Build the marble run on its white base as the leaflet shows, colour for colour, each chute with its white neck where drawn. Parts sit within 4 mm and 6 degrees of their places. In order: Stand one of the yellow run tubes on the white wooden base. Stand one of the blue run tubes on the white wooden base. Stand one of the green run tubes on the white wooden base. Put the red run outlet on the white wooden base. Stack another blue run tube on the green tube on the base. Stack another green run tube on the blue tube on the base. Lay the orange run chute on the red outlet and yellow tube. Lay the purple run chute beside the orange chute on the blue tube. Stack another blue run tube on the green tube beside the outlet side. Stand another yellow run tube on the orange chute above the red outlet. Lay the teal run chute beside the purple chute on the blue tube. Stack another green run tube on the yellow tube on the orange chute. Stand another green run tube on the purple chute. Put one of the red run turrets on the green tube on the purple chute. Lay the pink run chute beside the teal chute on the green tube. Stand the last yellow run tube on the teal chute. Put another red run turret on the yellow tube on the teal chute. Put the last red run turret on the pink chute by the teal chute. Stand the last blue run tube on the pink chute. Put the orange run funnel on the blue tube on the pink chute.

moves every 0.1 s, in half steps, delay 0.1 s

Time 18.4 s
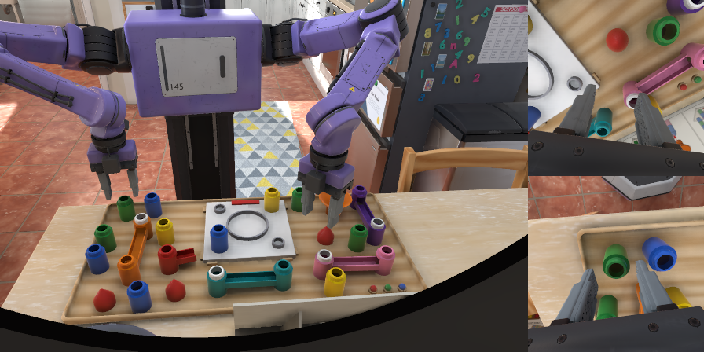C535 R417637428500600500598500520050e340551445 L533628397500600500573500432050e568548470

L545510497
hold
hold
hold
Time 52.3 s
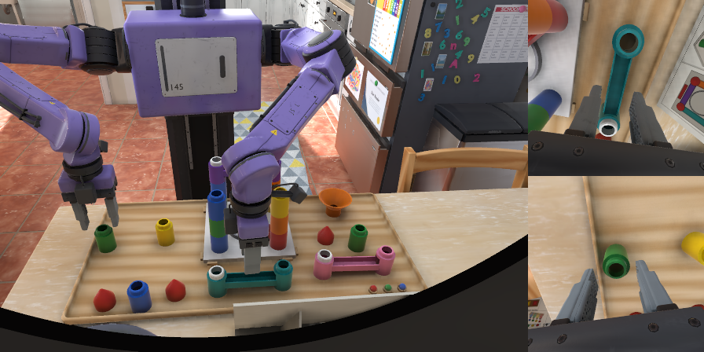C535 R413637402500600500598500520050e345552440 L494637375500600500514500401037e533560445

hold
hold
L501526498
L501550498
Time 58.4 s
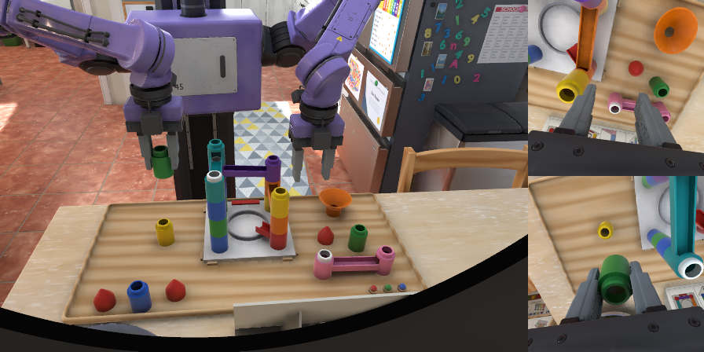C535 R456597402500600500600500506037e381533430 L529612407499600500599501515050e559525479

R633460502498508499500 L607574487501494498500
R636472502498508499500 L597582486
R636482502498508499500 L584588489498496499500
R636500502498508499500 L560586492498496499500
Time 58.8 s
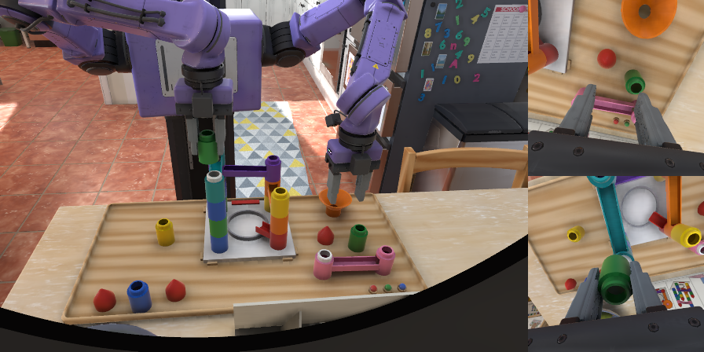C535 R479590402499600500600501501037e403532430 L547625405500600501598500518050e565534477

R635518501498506499500 L538576496
R622546500498506499500 L517550496
R603570500498506499500
R569584500497506497500
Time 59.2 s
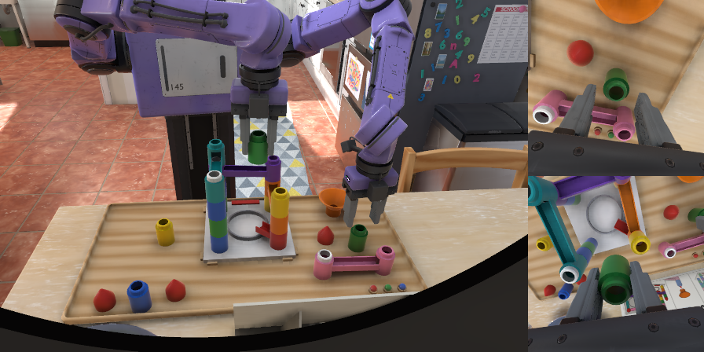C535 R502594402499600501600501497037e426539433 L554637404500600500598500519050e566539475

R540580497497506497500 L497498500
R514556496
hold
R500508497
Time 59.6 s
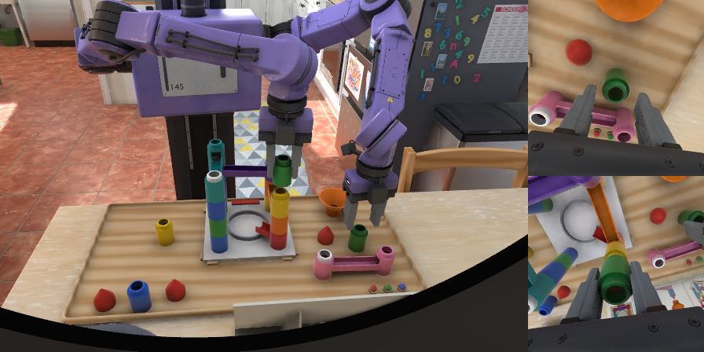C535 R509606402500600500600500494037e431546432 L553637404500600500598500519050e566538475

hold
hold
R498506499503500500500 L500510500500498500500e506510500
R497512497 L500520500
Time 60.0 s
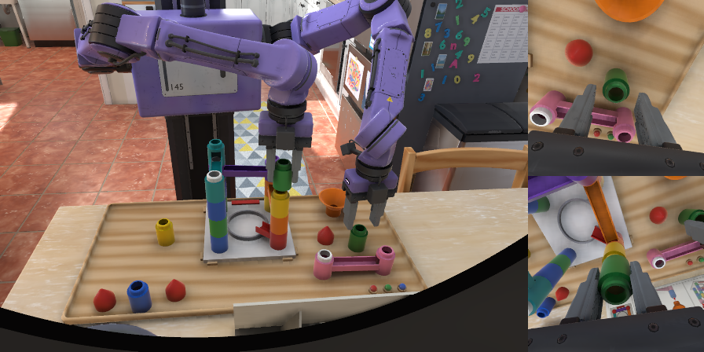C535 R509607402500600500600500494037e431546432 L553637404500600500598500519050e566539475

R497518497 L500538500
R497520497 L500548500
R498522499 L500554500
R499522502 L500550500
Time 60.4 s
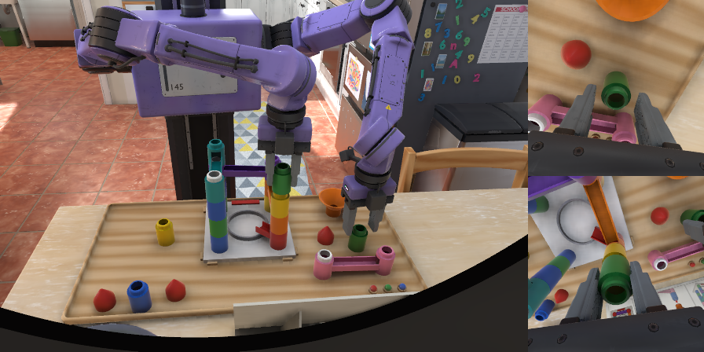C535 R508609402500600501600500494037e430548431 L553643404500600500598500520050e567542472

R500518500 L499538502
R499514502500500500514 L499524502499500502460
R500506500 L500510500499500502460
R500504500 L500502500500500500460
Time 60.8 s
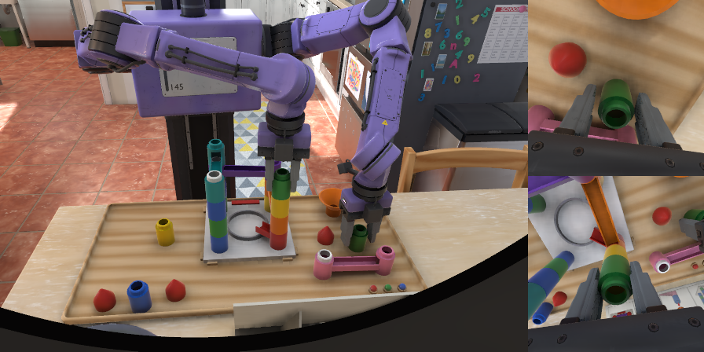C535 R508612402500600501600500494050e430549431 L553650404500600500598500520037e566545470

R501496498 L501498498500500500490
R500490500 L497492500500498500490
R500466500 L486468507500492500490
R499436502 L470438519500486500500e498456527
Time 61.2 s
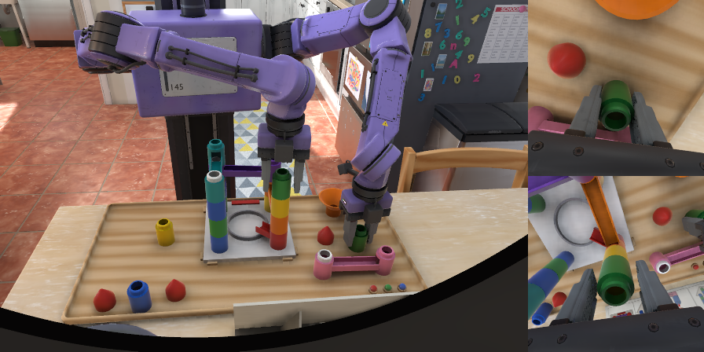C535 R509612402500600501600500494051e430548431 L553649404500600500598500521037e566544471

R499402502 L447412533500480500500e493436539
R493390499 L431400546500478500500e486426546
R467416479500502500500 L418398551500474500500e476420546
R436460460 L413402554503474500500e469420547
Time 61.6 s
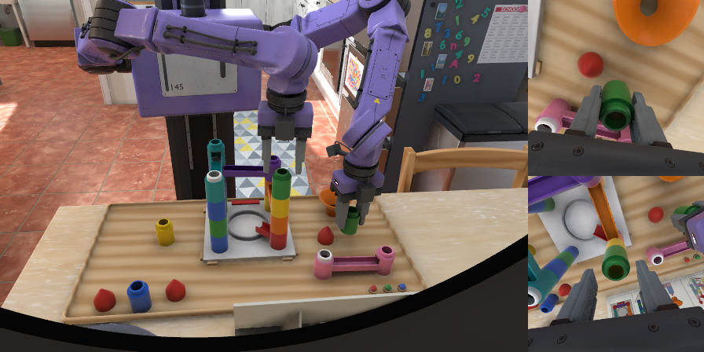C535 R508596402500600501600500494051e430541434 L545635410500600499595500532037e564532478

R410508442500504500500 L409406556503472500500e465426546
R401536437 L405410557503472500500
R401554437500504500500 L402412560502472501500
R405562441 L402416563502472501500
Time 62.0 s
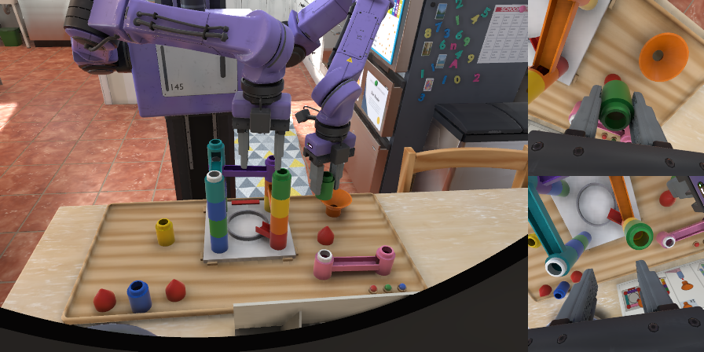C535 R494597392500600501600500492051e416540428 L529619419501600499588500547037e558519486

R408568441500504500500 L401424565502474501500
R410572442500504500500 L401434562503474500500e448448542
R411578444500506500500 L412464555503476500500
R416582447 L429492544502478501500
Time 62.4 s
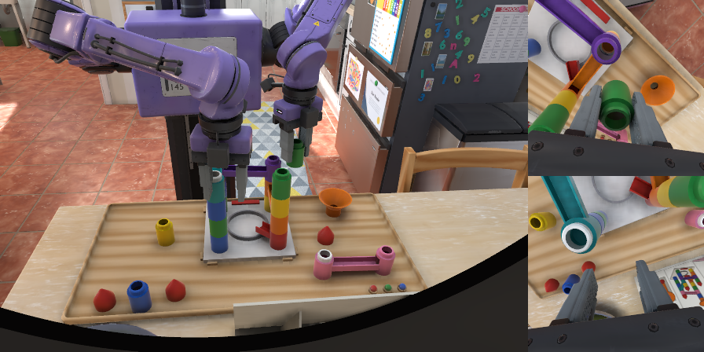C535 R478608383501600501600499490051e404545423 L513606430501600499580500560037e549509494

R422588450499504502500 L458508527502486501500
R427592452499504502500 L481506513
R435598456499504502500 L496502505502498501500
R444600464500504500500
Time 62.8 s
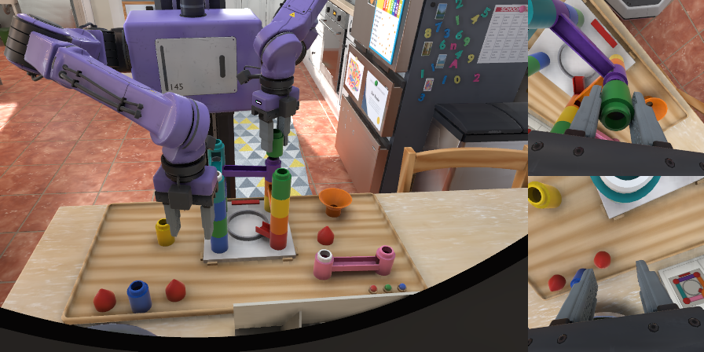C535 R464624374500600500599500488051e396552420 L506606434500600500575500566037e545508494

R459592474500504500500 L500500500
R475578486
R488550492
hold
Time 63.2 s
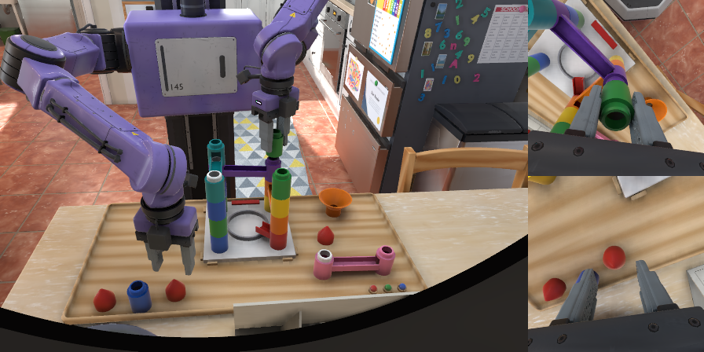C535 R458639370500600501599500486051e394560418 L506607434500600500575500566037e545508494

hold
R500500503
hold
hold
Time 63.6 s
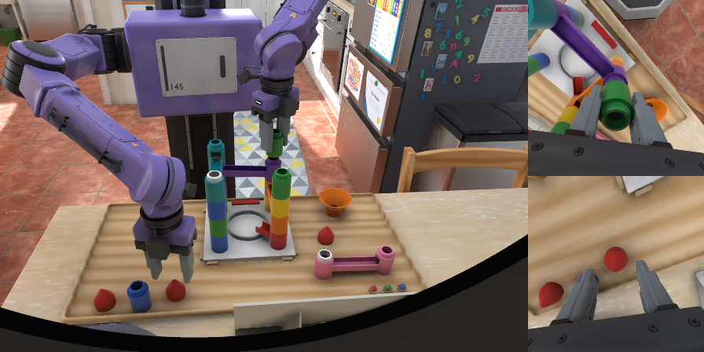C535 R457641370500600500599500486051e394560418 L506607434500600500575500566037e545508494

R500524500 L499512502
R500548500500502500500 L499526502
R500566500 L499534502
R500564500 L500532500
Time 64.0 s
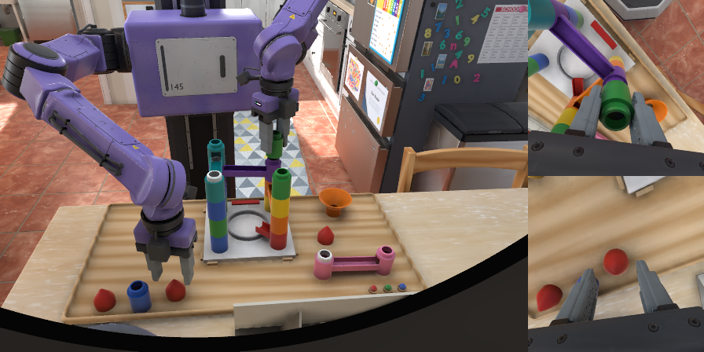C535 R457645370500600500599500485051e395563418 L506609435500600500575500566037e544508492

R500548500 L500522500
R500528500497500500460 L500514503500500500513
R500510500497500500460
R500502500500500500463 L499504502
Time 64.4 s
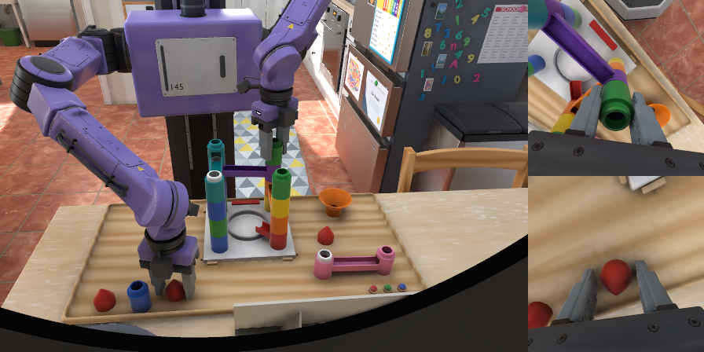C535 R457653370500600500599500485037e396567418 L506613435500600500575500566050e544508491

R500500500 L500498497
R500492500 L500488497
R500464500 L500462500e513498522
R500428500 L501430498e528502535
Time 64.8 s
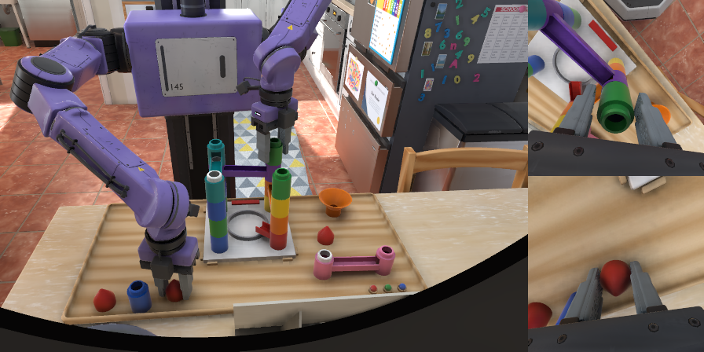C535 R457653370500600500599500485037e396566418 L506612434500600500575500566050e544508492

R500392500 L508404491500496500500e549514535
R503374503 L521402479500492500500e561528521
R516376506500496500500 L541442456502484501500e556536493
R530386511502494501500 L558490434502474501500e535532469
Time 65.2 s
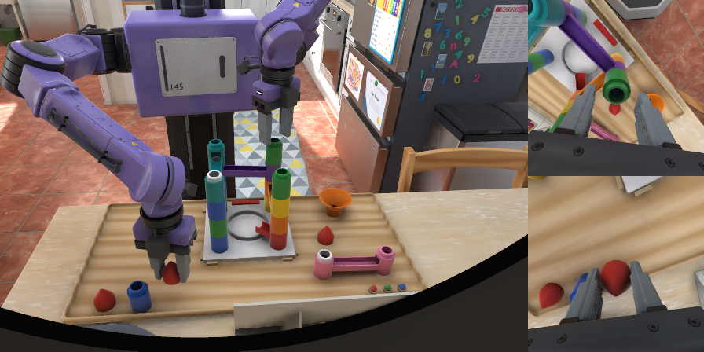C535 R457635370500600500599500485037e393556419 L507597432500600500573500568050e553512496

R549404519502492501500 L568534422502466501500e514528451
R561414527502492501500 L570554420500462500500e502524446
R571426538500490500500 L567564426498460499500e498526445
R575432545500488500500 L566568428498460499488e495528442
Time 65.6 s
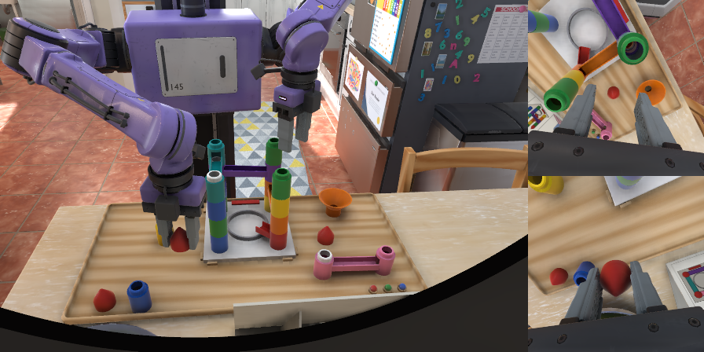C535 R466618373500600500599500489037e399548421 L518602420499600501559500581050e555516487

R577442552500488500500 L563570428498458499500e495530439
R579448556500490500500 L563572428498458499500e493534438
R578454563500488500500 L562574429498456499500e493540438
R575458569500488500500 L561576431498458499500e493546438
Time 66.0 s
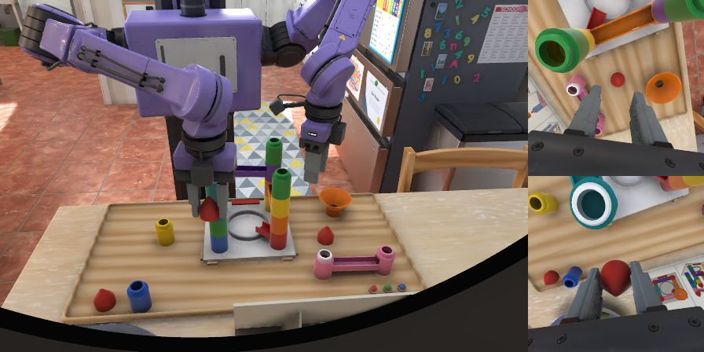C535 R479608382500600500600500496037e408544424 L529613407499600501538499593038e554522477

R572462576500488500500 L561576431498458499500e493552438
R568466581500488500500 L559576432498458499500
R562470587500488500500 L558576434498460499500
R557474590501488498500 L555572437498462499500
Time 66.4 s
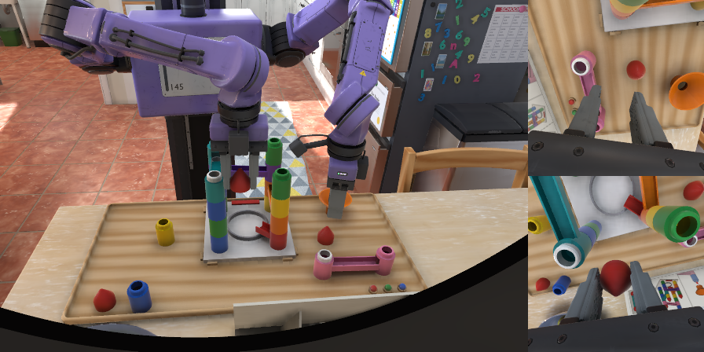C535 R491602394500600500600500503037e415540428 L539626396500600501514499599038e552531466

R552476596501488498500e528476522 L547564446496464499500
R546480599501488498500 L538552456496466499500
R541484602500488500500 L524534473
R535488605500490500500 L510516485498488499500
